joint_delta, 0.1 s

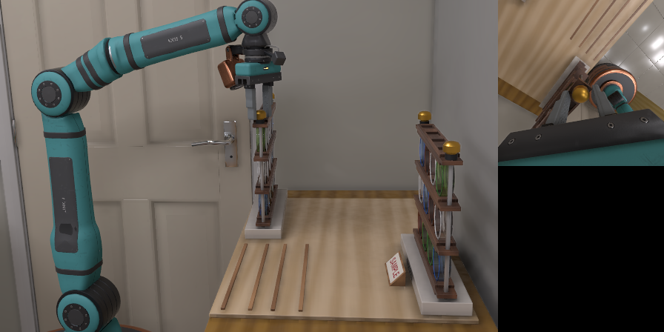R joints -4 -6 83 0 103 -151, 564 36 321, 0 0 -100, -42 -91 0, 42. Camera 1047 -1423 560, -32 92 -23, 95 33 -3

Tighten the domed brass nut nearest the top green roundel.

R500500501500499500500
